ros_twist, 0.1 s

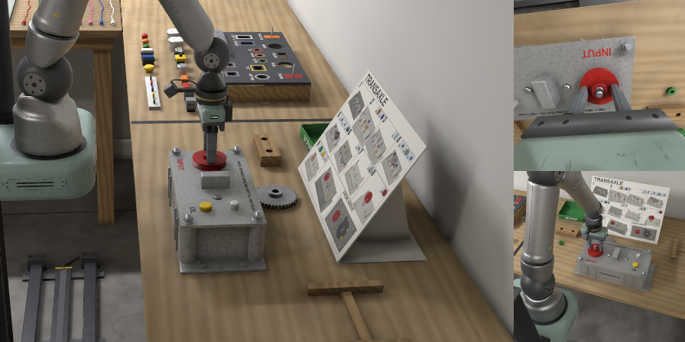R 390 -82 129, 1 0 -100, 0 100 0, 44. Camera 173 -1766 957, 17 87 -46, 99 -16 6

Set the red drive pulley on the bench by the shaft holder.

twist: {linear: {x: -0.003, y: -0.005, z: 0.000}, angular: {x: 0.00, y: 0.00, z: 0.00}}
gripper: {position: 0.000}
